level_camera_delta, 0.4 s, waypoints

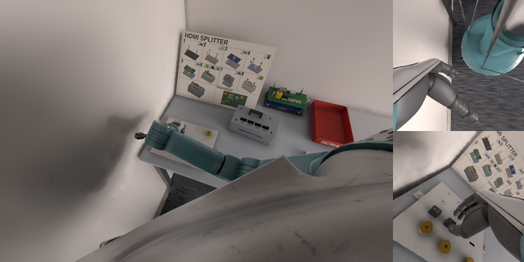R -81 577 334, 0 100 0, 34 0 94, 24, tips 15 27 124, 21 66 125, 4 66 125. L -208 835 -229, 31 70 -64, 28 -71 -65, 96, tips 15 12 123, 21 -106 124, 4 -106 125. Base. Head -26 57. Camera 1479, 0 84 54, 100 0 0

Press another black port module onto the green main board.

R500519500500500500501t500500500i500501500m499501500 L500500500 B500500500 E501500
